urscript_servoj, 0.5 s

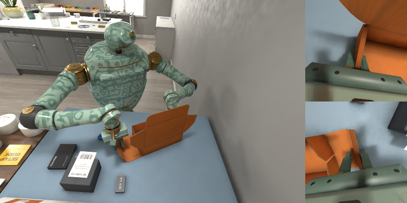R joints 97 43 -85 114 116 -106 108, 491 -158 63, 8 6 -100, -6 -100 -7, 26. L joints 68 44 -64 123 77 -111 100, 528 175 24, 48 -2 -87, -6 -100 -1, 9. Torso joints 210. Base. Camera 922 -243 690, -66 41 -63, 49 87 5
servoj([1.6966, 0.7483, -1.4795, 1.9920, 2.0287, -1.8555, 1.8891]) # right
rq_move(195) # right
servoj([1.1819, 0.7659, -1.1157, 2.1522, 1.3475, -1.9366, 1.7445]) # left
rq_move(234) # left
set_torso([0.210])
set_base([0.000, 0.000, 0.0000])

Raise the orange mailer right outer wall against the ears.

servoj([1.6349, 0.7111, -1.4950, 1.9585, 1.9405, -1.8107, 1.8796]) # right
rq_move(200) # right
servoj([1.1602, 0.7610, -1.1198, 2.1382, 1.2992, -1.9053, 1.7239]) # left
rq_move(240) # left
set_base([0.000, 0.000, -0.0002])
